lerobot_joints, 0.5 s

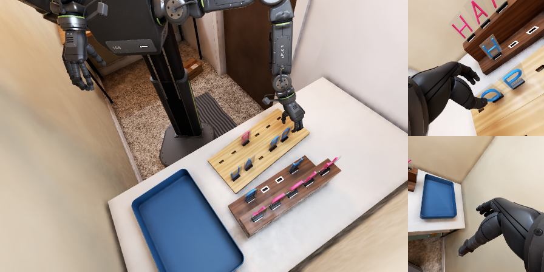R joints 147 16 -109 121 101 -69 100, 386 24 516, 0 0 -100, 100 0 0, 81, tips 13 -10 103, 18 89 104, 3 90 105, -11 90 102, -24 88 86. L joints 19 101 -81 94 -1 -18 130, 282 639 132, 0 0 -100, -73 -69 0, 40, tips 13 -13 104, 20 -66 105, 5 -66 105, -8 -34 56, -18 -33 50. Torso joints 875. Base. Camera 796 439 865, -51 -18 -84, -12 98 -14
{"right_j1.pos": 147.4, "right_j2.pos": 15.6, "right_j3.pos": -109.1, "right_j4.pos": 120.7, "right_j5.pos": 101.0, "right_j6.pos": -68.9, "right_j7.pos": 99.8, "right_grip.pos": 100, "right_thumb_x.pos": 12.6, "right_thumb_y.pos": -10.4, "right_thumb_z.pos": 103.3, "right_index_x.pos": 17.7, "right_index_y.pos": 89.0, "right_index_z.pos": 104.3, "right_middle_x.pos": 3.3, "right_middle_y.pos": 89.6, "right_middle_z.pos": 105.3, "right_ring_x.pos": -10.5, "right_ring_y.pos": 89.9, "right_ring_z.pos": 102.2, "right_little_x.pos": -23.7, "right_little_y.pos": 87.9, "right_little_z.pos": 85.8, "left_j1.pos": 18.7, "left_j2.pos": 100.6, "left_j3.pos": -80.8, "left_j4.pos": 94.0, "left_j5.pos": -1.3, "left_j6.pos": -18.2, "left_j7.pos": 130.3, "left_grip.pos": 50, "left_thumb_x.pos": 12.6, "left_thumb_y.pos": -12.8, "left_thumb_z.pos": 104.3, "left_index_x.pos": 20.2, "left_index_y.pos": -65.7, "left_index_z.pos": 105.3, "left_middle_x.pos": 5.2, "left_middle_y.pos": -65.7, "left_middle_z.pos": 105.0, "left_ring_x.pos": -8.2, "left_ring_y.pos": -34.0, "left_ring_z.pos": 55.7, "left_little_x.pos": -18.3, "left_little_y.pos": -32.9, "left_little_z.pos": 49.5, "t1.pos": 875.0, "forward.pos": 0.0, "left.pos": 0.0, "turn_left.pos": 0.0}

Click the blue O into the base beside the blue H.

{"right_j1.pos": 147.4, "right_j2.pos": 15.6, "right_j3.pos": -109.1, "right_j4.pos": 120.7, "right_j5.pos": 101.0, "right_j6.pos": -68.9, "right_j7.pos": 99.8, "right_grip.pos": 100, "right_thumb_x.pos": 12.5, "right_thumb_y.pos": -10.3, "right_thumb_z.pos": 103.3, "right_index_x.pos": 17.8, "right_index_y.pos": 89.0, "right_index_z.pos": 104.3, "right_middle_x.pos": 3.3, "right_middle_y.pos": 89.6, "right_middle_z.pos": 105.3, "right_ring_x.pos": -10.6, "right_ring_y.pos": 89.9, "right_ring_z.pos": 102.2, "right_little_x.pos": -23.7, "right_little_y.pos": 87.8, "right_little_z.pos": 85.8, "left_j1.pos": 20.4, "left_j2.pos": 94.6, "left_j3.pos": -84.2, "left_j4.pos": 88.3, "left_j5.pos": -7.6, "left_j6.pos": -18.5, "left_j7.pos": 135.9, "left_grip.pos": 35, "left_thumb_x.pos": 12.6, "left_thumb_y.pos": -18.9, "left_thumb_z.pos": 104.3, "left_index_x.pos": 20.2, "left_index_y.pos": -58.4, "left_index_z.pos": 105.4, "left_middle_x.pos": 5.2, "left_middle_y.pos": -58.9, "left_middle_z.pos": 105.0, "left_ring_x.pos": -8.2, "left_ring_y.pos": -34.0, "left_ring_z.pos": 55.8, "left_little_x.pos": -18.0, "left_little_y.pos": -33.0, "left_little_z.pos": 48.9, "t1.pos": 875.0, "forward.pos": -0.1, "left.pos": 0.2, "turn_left.pos": 0.0}
